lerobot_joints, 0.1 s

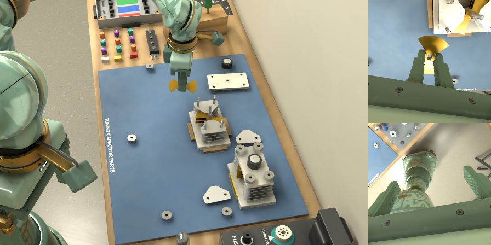R joints 137 47 -102 106 -101 127 -166, 384 -220 1308, 0 0 -100, 0 -100 0, 110. L joints 73 79 -86 113 107 -91 74, 371 404 978, 0 0 -100, 21 -98 0, 16. Torso joints 408. Base. Camera 663 -512 1864, -20 65 -73, 95 30 0
{"right_j1.pos": 136.9, "right_j2.pos": 46.5, "right_j3.pos": -101.8, "right_j4.pos": 105.6, "right_j5.pos": -101.3, "right_j6.pos": 126.7, "right_j7.pos": -165.5, "right_grip.pos": 100, "left_j1.pos": 73.4, "left_j2.pos": 79.2, "left_j3.pos": -86.4, "left_j4.pos": 113.4, "left_j5.pos": 106.6, "left_j6.pos": -90.7, "left_j7.pos": 74.1, "left_grip.pos": 15, "t1.pos": 408.3, "forward.pos": 0.0, "left.pos": 0.0, "turn_left.pos": 0.0}

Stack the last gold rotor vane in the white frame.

{"right_j1.pos": 136.8, "right_j2.pos": 46.6, "right_j3.pos": -101.7, "right_j4.pos": 105.8, "right_j5.pos": -101.2, "right_j6.pos": 126.6, "right_j7.pos": -165.4, "right_grip.pos": 100, "left_j1.pos": 77.7, "left_j2.pos": 68.4, "left_j3.pos": -86.0, "left_j4.pos": 104.1, "left_j5.pos": 110.6, "left_j6.pos": -96.9, "left_j7.pos": 59.6, "left_grip.pos": 0, "t1.pos": 409.0, "forward.pos": 0.0, "left.pos": 0.1, "turn_left.pos": 0.0}
